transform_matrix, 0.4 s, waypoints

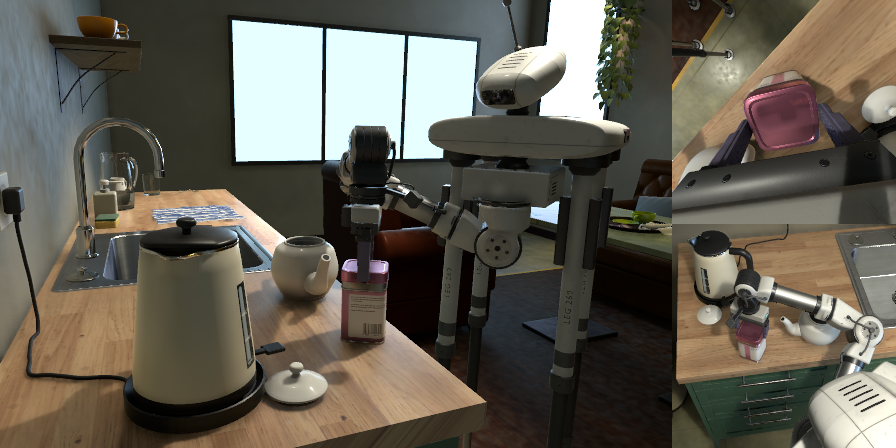R 652 -125 134, 1 0 -100, 90 44 1, 89. Camera 1408 317 400, -81 -55 -21, -56 83 2
matrix: -0.442 0.897 0.007 0.652 0.897 0.442 0.000 -0.125 -0.003 0.007 -1.000 0.134; gripper: 0.089

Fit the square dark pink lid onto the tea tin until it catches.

matrix: -0.441 0.898 0.008 0.652 0.898 0.441 0.000 -0.125 -0.003 0.007 -1.000 0.129; gripper: 0.079
